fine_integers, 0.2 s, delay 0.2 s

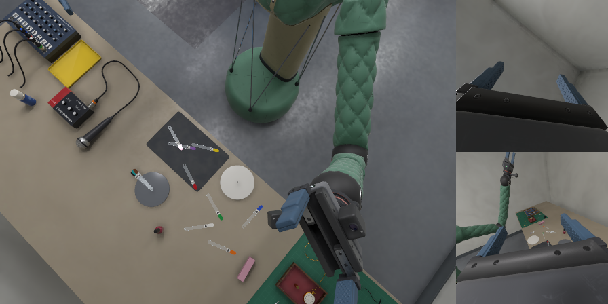R 675 -129 538, 23 97 -7, 97 -23 -3, 110. L 754 550 783, 60 -3 80, 26 95 -17, 110. Camera 773 435 1071, -14 -13 -98, -72 69 1
67461,-12863,53784,-14486,-11120,-13180,11000,75400,54981,78262,-772,6420,-3134,11000

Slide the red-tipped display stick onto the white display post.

67454,-12863,53772,-14474,-11118,-13193,11000,77070,47098,73591,4901,4810,1741,11000
